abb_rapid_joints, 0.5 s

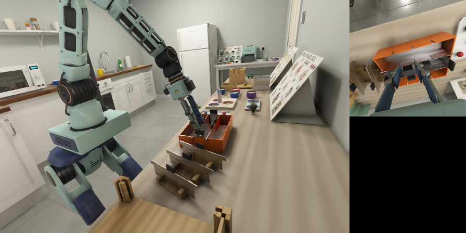R joints -1 19 36 128 -55 27 76, 440 211 79, 38 3 -93, -9 100 0, 43. Torso joints 267. Base. Camera 715 -364 366, -52 77 -37, 85 51 -13
MoveAbsJ [-1.1,18.9,36.3,128.0,-54.6,26.7,76.3], vmax, fine, tool0;
g_MoveTo 43.1;
Set_torso [267.2];
Set_base [0.0,0.0,0.0];

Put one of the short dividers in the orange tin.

MoveAbsJ [5.7,13.6,42.3,126.0,-41.9,30.7,63.8], vmax, fine, tool0;
g_MoveTo 24.0;
Set_base [0.1,-0.1,0.0];
